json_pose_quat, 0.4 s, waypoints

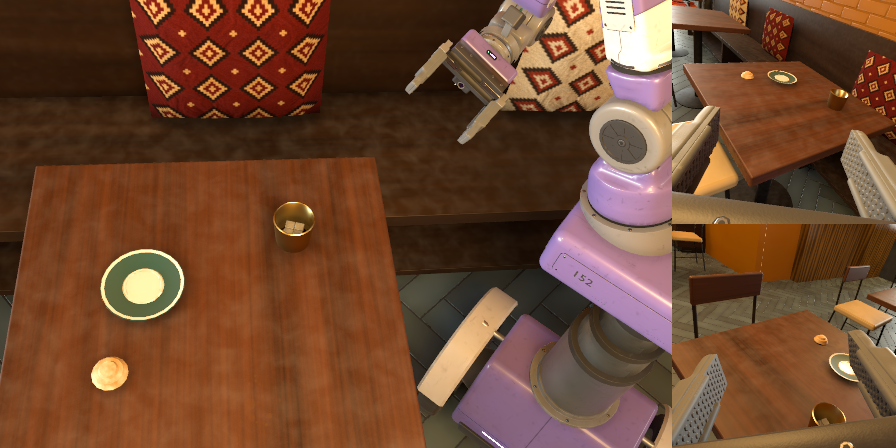R 164 -411 300, 99 1 -16, 7 -93 37, 94. L 461 64 264, 16 -98 -14, -99 -16 3, 94. Camera 844 -137 1013, -49 -30 -82, -63 78 9
{"right": {"position": [0.164, -0.411, 0.300], "rotation": [0.121, 0.746, 0.148, 0.638], "gripper": 0.094}, "left": {"position": [0.461, 0.064, 0.264], "rotation": [0.431, 0.582, -0.483, 0.492], "gripper": 0.094}}

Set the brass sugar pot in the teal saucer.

{"right": {"position": [0.242, -0.488, 0.214], "rotation": [0.083, 0.866, 0.010, 0.494]}}
